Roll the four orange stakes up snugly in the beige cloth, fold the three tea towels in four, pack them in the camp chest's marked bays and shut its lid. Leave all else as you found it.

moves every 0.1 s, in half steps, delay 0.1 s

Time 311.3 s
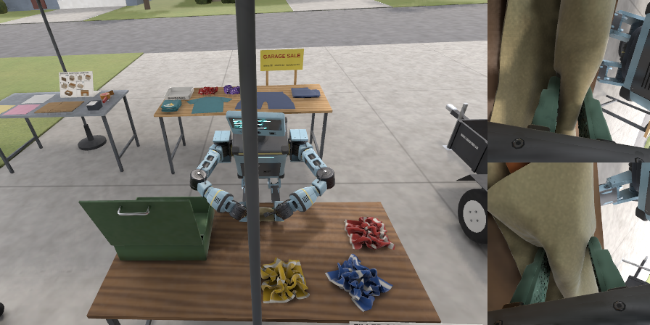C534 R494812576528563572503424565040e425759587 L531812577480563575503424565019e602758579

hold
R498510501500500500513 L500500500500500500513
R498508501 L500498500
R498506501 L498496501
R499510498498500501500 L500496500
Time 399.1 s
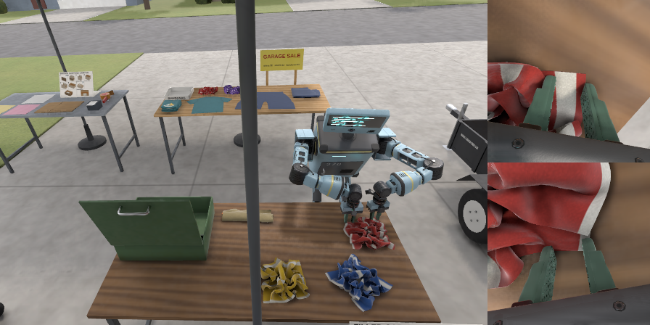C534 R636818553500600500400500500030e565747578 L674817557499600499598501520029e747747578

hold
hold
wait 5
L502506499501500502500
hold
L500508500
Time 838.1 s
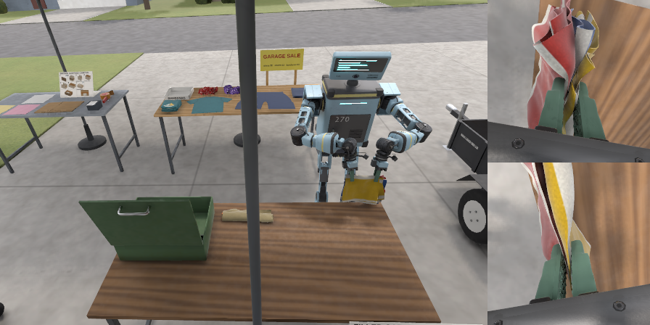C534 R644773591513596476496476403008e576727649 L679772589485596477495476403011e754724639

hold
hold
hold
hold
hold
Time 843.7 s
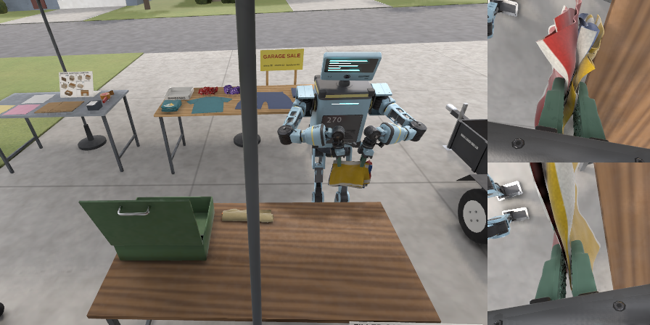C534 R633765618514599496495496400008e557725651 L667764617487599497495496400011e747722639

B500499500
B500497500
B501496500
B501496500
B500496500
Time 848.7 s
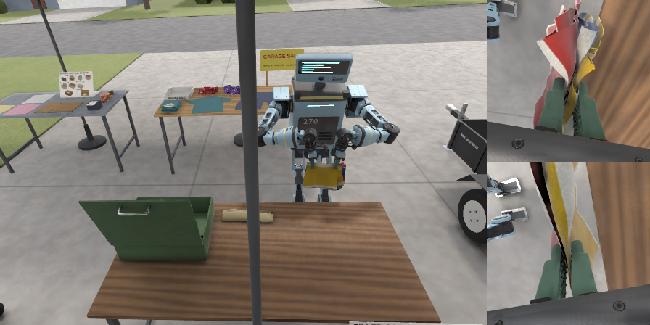C534 R592765616514599496494496400008e516725649 L626764614487599497494496400011e706722637

hold
hold
B500499500
hold
B500498500
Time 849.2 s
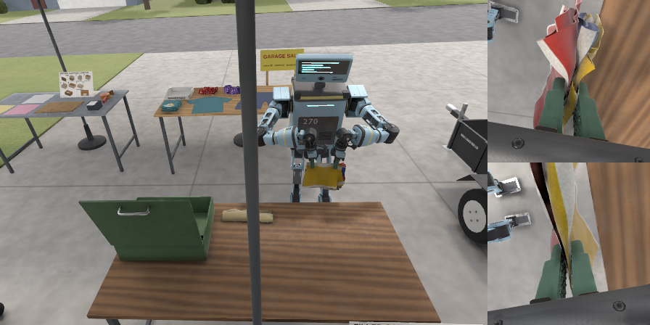C534 R592765616514599496494496400008e516725649 L626764614487599497494496400011e705722637

B500497500
B501496500
B501496500
B501496500
B500495500
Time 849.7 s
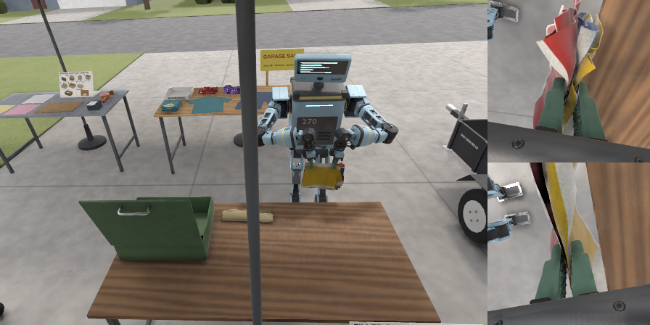C534 R590765616514599496494496400008e514725649 L623764614487599497494496400011e703722636

B500494500
B501493500
B501493499
B501493499
B501493500
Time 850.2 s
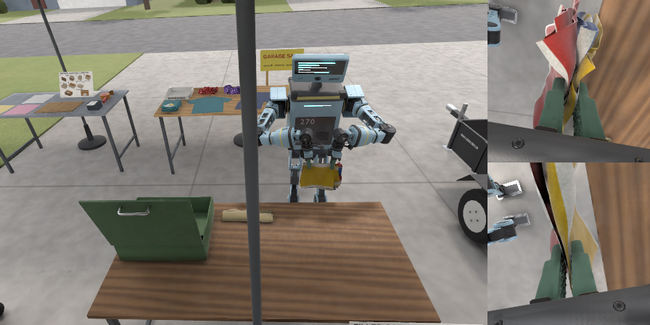C534 R586765615514599496494496400008e510725649 L620764614487599497494496400011e700722636

B501492500
B501491500
B501491500
B501490500
B501490500
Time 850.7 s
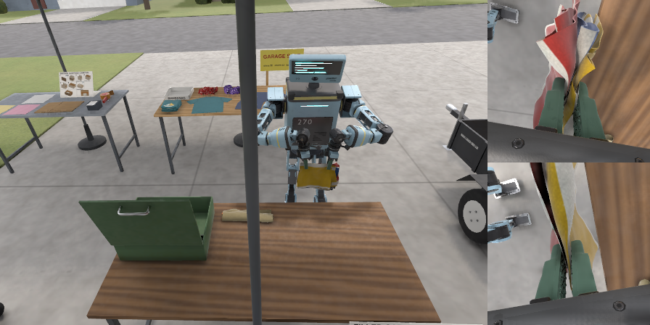C534 R581765615514599496494496400008e505725649 L615764613487599497494496400011e695722636

B501490500
B501490500
B501490500
B501490500
B501489499
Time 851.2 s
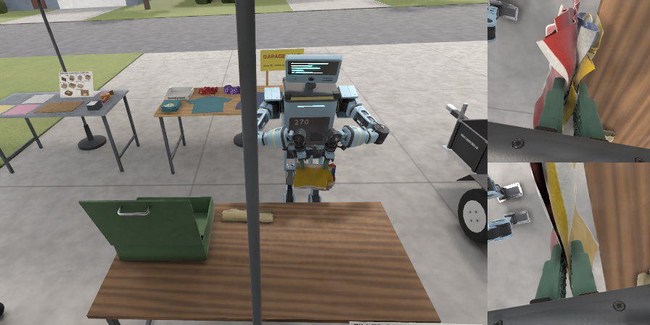C534 R576765615514599496494496400008e501725648 L610764613487599497494496400011e690722636

B501489499
B501489500
B501489500
B501489500
B502489500
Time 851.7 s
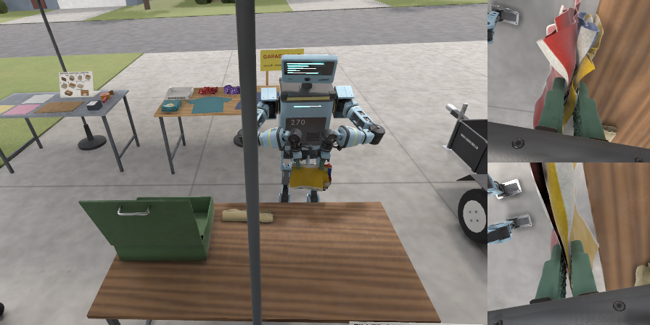C534 R570765615514599496494496400008e495725648 L604764613487599497494496400011e684722635

B502489500
B501489500
B501490500
B501490500
B501490499
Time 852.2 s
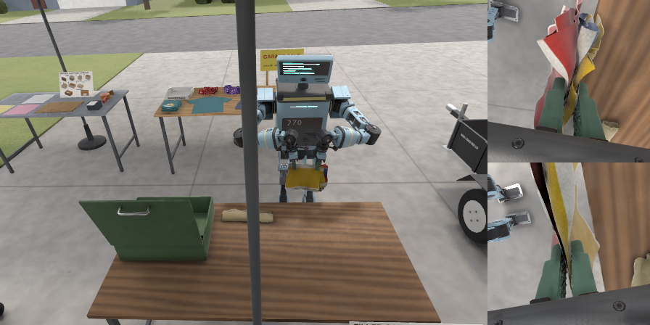C534 R564765614514599496494496400008e488725648 L597764613487599497494496400011e677722635

B501490499
B501491500
B501491500
B501492500
B501492500
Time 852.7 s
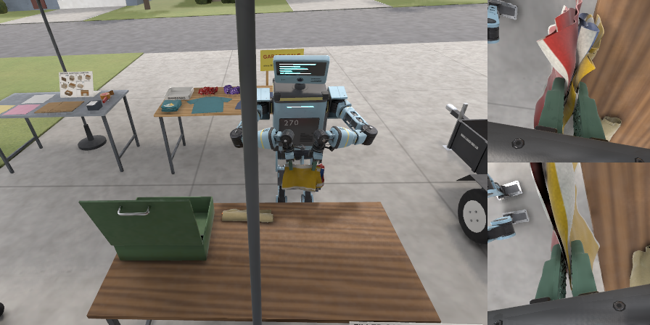C534 R558765614514599496494496400008e483725648 L592764612487599497494496400011e672722634

B501492500
B501493500
B501493500
B500494500
B500495500
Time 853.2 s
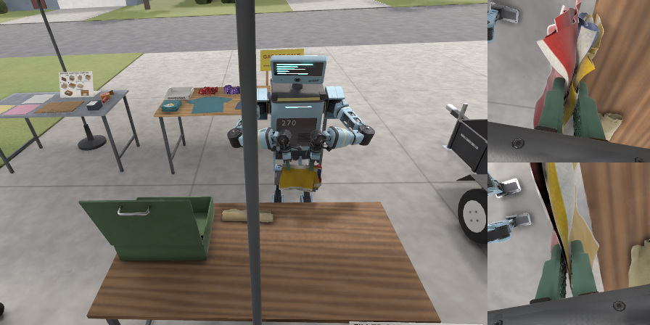C534 R554765614514599496494496400008e479725648 L588764612487599497494496400011e668722634

B500495500
B501495500
B501496500
B500497500
hold
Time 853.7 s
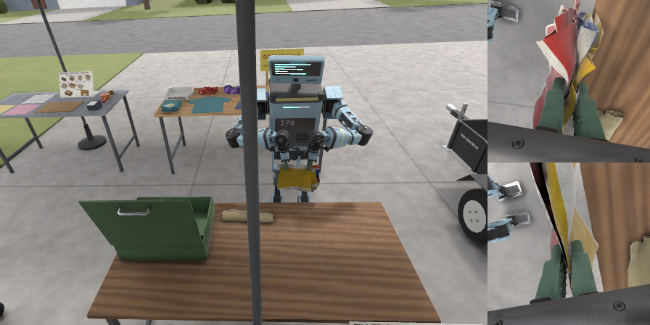C534 R552765614514599496494496400008e476725647 L586764612487599497494496400011e666722634

B500499500
B501499500
hold
B500499500
B500498500
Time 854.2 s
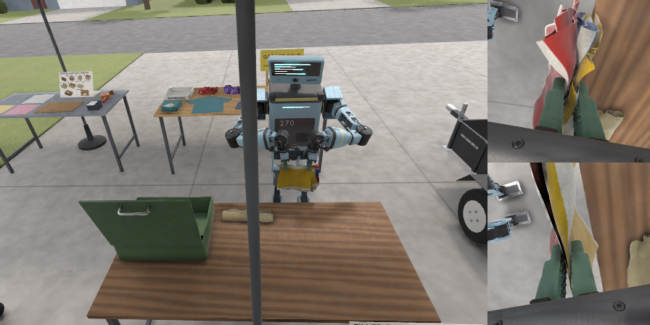C534 R552765614514599496494496400008e476725647 L586764612487599497494496400011e665722634

B500497500
B500497499
B500496499
B501495500
B501494500
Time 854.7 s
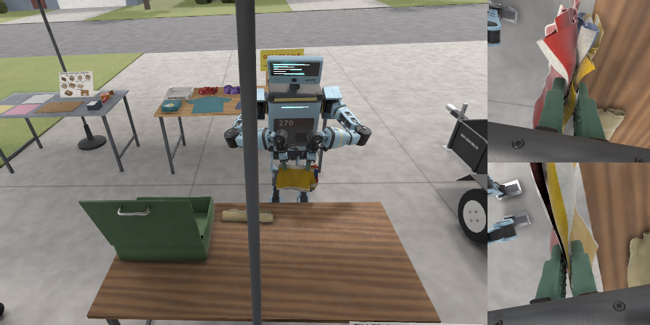C534 R550765614514599496494496400008e474725647 L584764612487599497494496400011e663722634

B501493500
B501492500
B501491500
B501491500
B501491500
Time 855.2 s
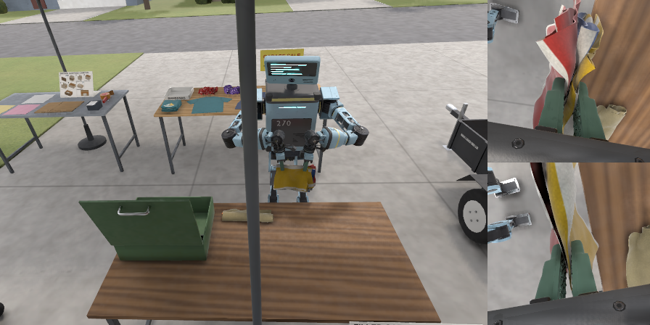C534 R546765614514599496494496400008e470725647 L580764612487599497494496400011e660722634

B501490500
B501490500
B501490500
B501489500
B501489499
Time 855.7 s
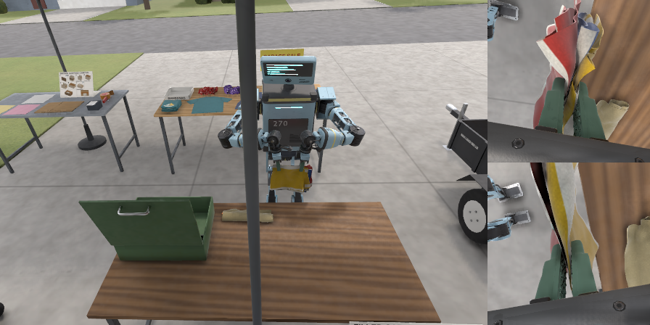C534 R540765613514599496494496400008e465725647 L574764611487599497494496400011e655722633

B501489499
B501490500
B501490500
B501490500
B501491500
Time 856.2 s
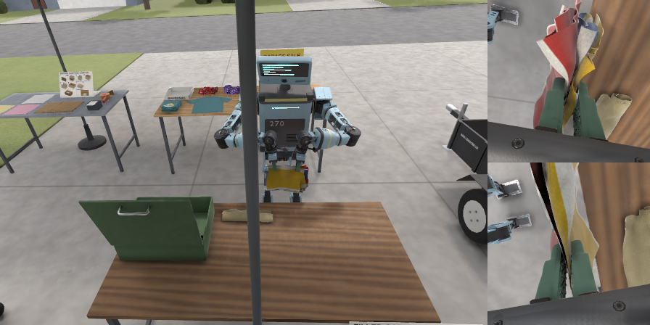C534 R534765613514599495493496400008e458725647 L568764611487599497493496400011e648722633

B501491500
B501492500
B501492500
B501493500
B501494500
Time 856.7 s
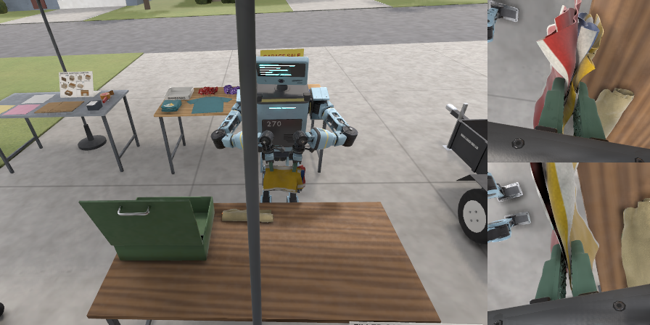C534 R529765613514599495493496400008e454725647 L563764611487599497494496400011e643722633

B501495500
B500496500
B500497500
hold
B500499500
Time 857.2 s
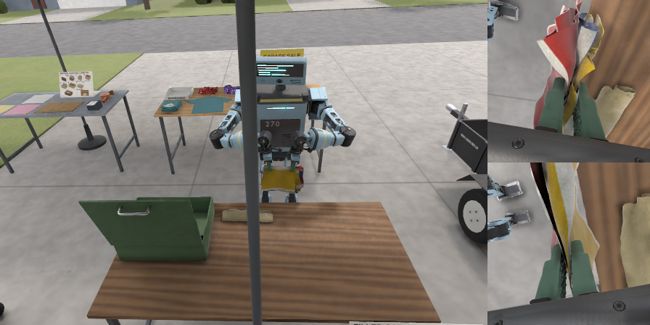C534 R527765613514599495493496400008e452725647 L561764611487599497494496400011e641722633

hold
B500499500
hold
hold
B500499500
B501498500
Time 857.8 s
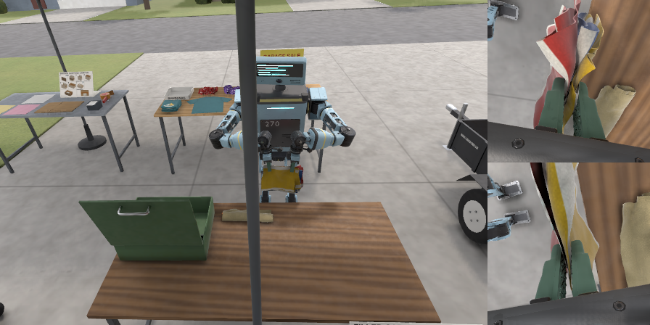C534 R527765613514599495493496400008e451725647 L561764611487599497493496400011e641722633

hold
B500498499
B500497499
B500496500
B500495500
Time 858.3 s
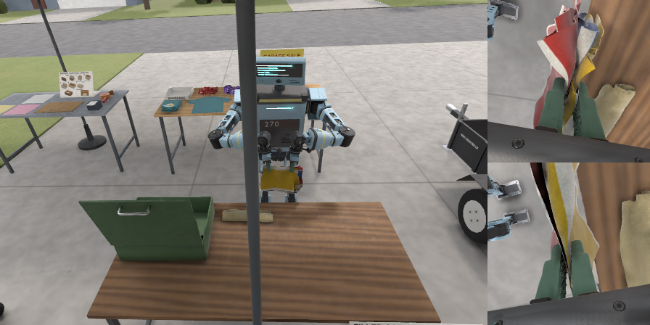C534 R526765613514599495493496400008e450725647 L560764611487599497493496400011e639722632

B501495500
B501495500
B501494500
B501493500
B501493500
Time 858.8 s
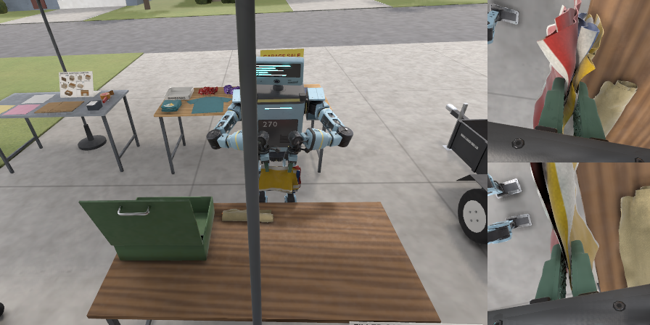C534 R523765612514599496493496400008e447725646 L557764610487599497493496400011e637722632

B500493500
B500492500
B501492500
B501491500
B501491500
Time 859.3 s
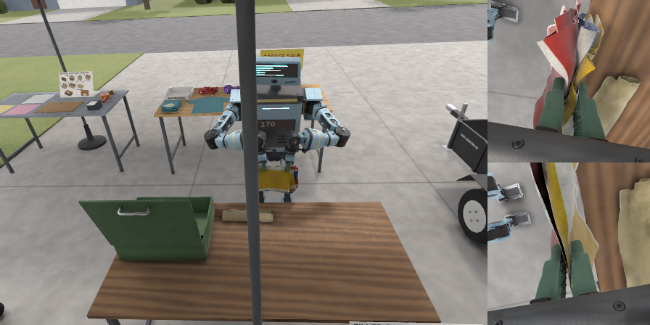C534 R519765613514599495493496400008e443725646 L553764611487599497493496400011e633722632

B501491500
B501490500
B501490499
B501490499
B502489500
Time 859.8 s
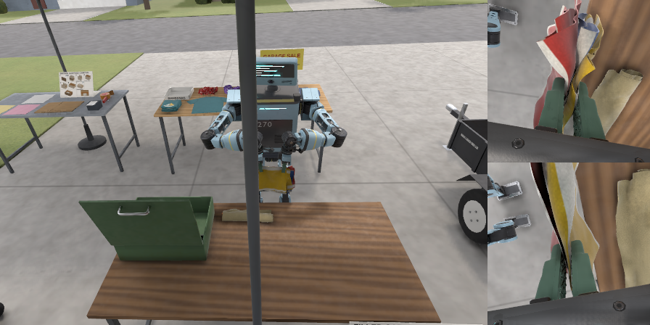C534 R514765612514599495493496400008e438725646 L547764610487599497493496400011e627722632

B502489500
B501489500
B501489500
B501489500
B501490500
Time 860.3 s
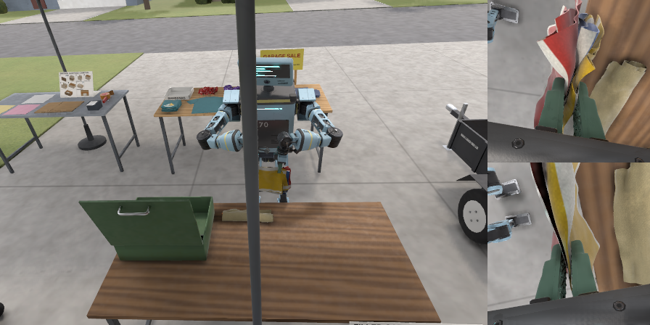C534 R507765612514599495493496400008e432725646 L541764610487599497493496400011e621722631

B501489500
B501489500
B501489499
B501490499
B501490500
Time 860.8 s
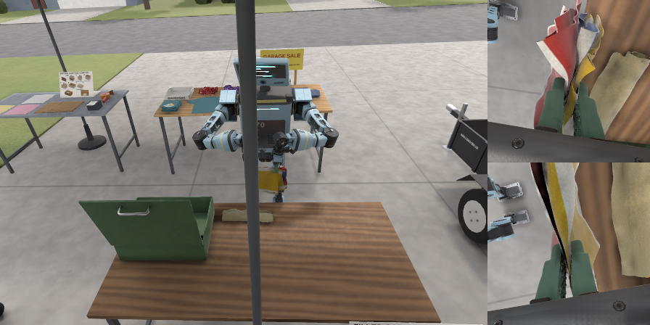C534 R501765612514599495493496400008e426725646 L535764610487599497493496400011e615722631

B501490500
B502490500
B502490500
B501490500
B501490500
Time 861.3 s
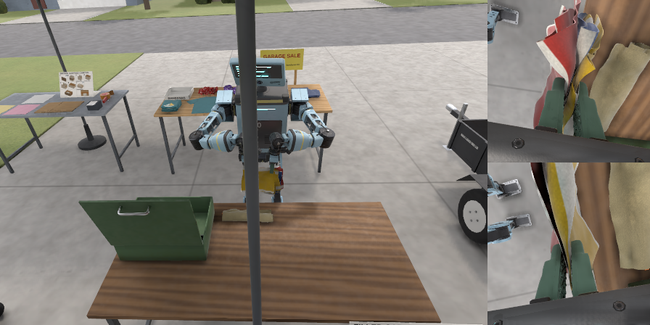C534 R495765611514599495493496400008e419725645 L529764609487599497493496400011e609722631

B501491500
B501492500
B500492500
B501492500
B501493499
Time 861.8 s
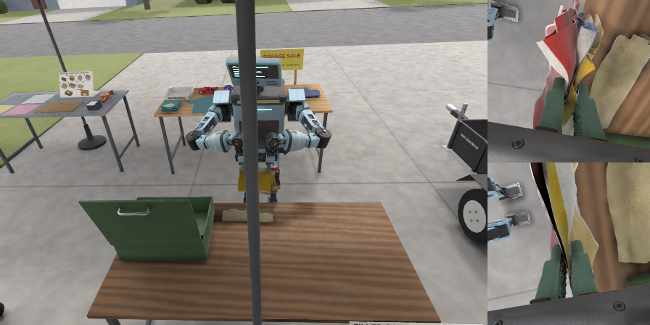C534 R491765611514599495493496400008e415725645 L525764609487599497493496400011e604722631

B501494499
B500494500
B500494500
B501495500
B501496500
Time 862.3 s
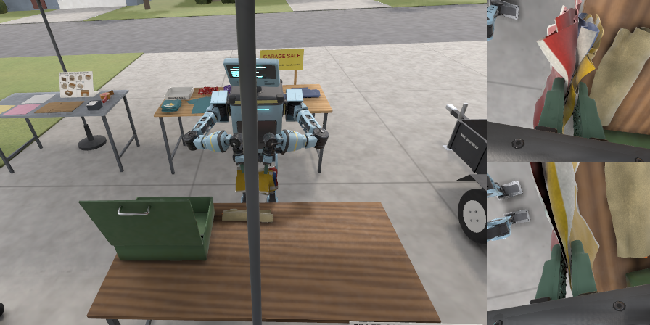C534 R487765611514599495493496400008e411725645 L521764609487599497493496400011e601722630

B500497500
B500497500
B500497500
hold
B500499500
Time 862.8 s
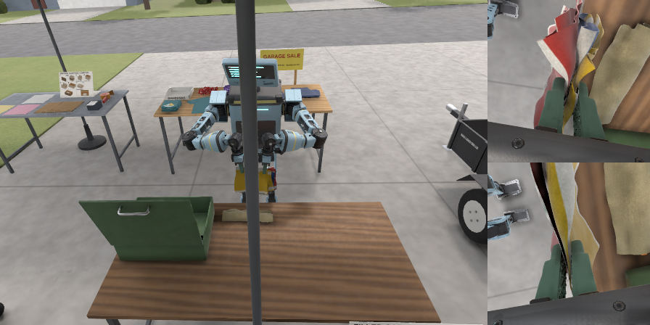C534 R485765611514599495493496400008e410725645 L519764609487599497493496400011e599722630

hold
hold
B501499500
B501497500
B500496500
